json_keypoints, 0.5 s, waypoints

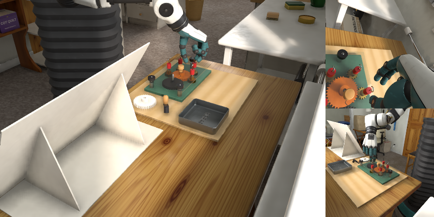R 439 -457 112, 0 0 -100, 95 30 0, 28, tips 15 25 125, 23 69 126, 6 69 125, -10 40 66, -22 39 60. Base. Camera 305 -1421 550, 3 83 -56, 100 -3 1
{"arm": {"points": [439.0, -456.4, 231.9, 416.3, -464.2, 111.9, 462.5, -449.4, 111.9], "thumb": [14.7, 25.1, 124.6], "index": [23.4, 68.7, 125.7], "middle": [5.8, 68.6, 124.7], "ring": [-9.7, 39.9, 66.0], "little": [-21.6, 39.3, 59.8]}, "base": [0.0, 0.0, 0.000]}

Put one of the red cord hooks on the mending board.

{"arm": {"points": [441.2, -455.1, 188.9, 418.2, -463.0, 68.9, 464.8, -448.2, 68.9], "thumb": [14.9, 25.8, 123.8], "index": [23.4, 68.6, 125.7], "middle": [5.8, 68.6, 124.8], "ring": [-9.7, 39.9, 65.6], "little": [-21.4, 39.4, 59.9]}, "base": [0.0, 0.1, 0.000]}
